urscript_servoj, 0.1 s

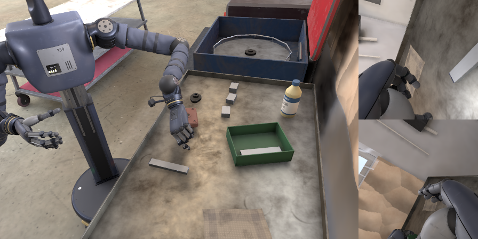R joints 10 24 -13 131 -130 41 -95, 489 -53 296, 16 98 8, 98 -15 -10, 96, tips 15 -12 123, 21 106 124, 4 106 125, -13 107 122, -28 104 102. L joints 51 64 -58 105 43 -51 -3, 605 348 121, 36 41 -84, -77 64 -2, 29, tips 15 -16 124, 15 -77 125, 7 -43 75, -10 -40 66, -21 -39 59. Torso joints 819. Camera 1214 63 787, -71 29 -64, 43 90 -7
servoj([0.1761, 0.4170, -0.2276, 2.2809, -2.2624, 0.7188, -1.6551]) # right
rq_move(0) # right
set_thumb([0.015, -0.012, 0.123]) # right
set_index([0.021, 0.106, 0.124]) # right
set_middle([0.004, 0.106, 0.125]) # right
set_ring([-0.013, 0.107, 0.122]) # right
set_little([-0.028, 0.104, 0.102]) # right
servoj([0.8985, 1.1151, -1.0113, 1.8360, 0.7453, -0.8916, -0.0545]) # left
rq_move(177) # left
set_thumb([0.015, -0.016, 0.124]) # left
set_index([0.015, -0.077, 0.125]) # left
set_middle([0.007, -0.043, 0.075]) # left
set_ring([-0.010, -0.040, 0.066]) # left
set_little([-0.021, -0.039, 0.059]) # left
set_torso([0.819])

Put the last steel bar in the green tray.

servoj([0.8721, 1.0783, -1.0199, 1.9121, 0.6840, -0.9300, -0.0020]) # left
rq_move(178) # left
set_index([0.015, -0.078, 0.125]) # left
set_middle([0.007, -0.043, 0.074]) # left
set_ring([-0.010, -0.040, 0.065]) # left
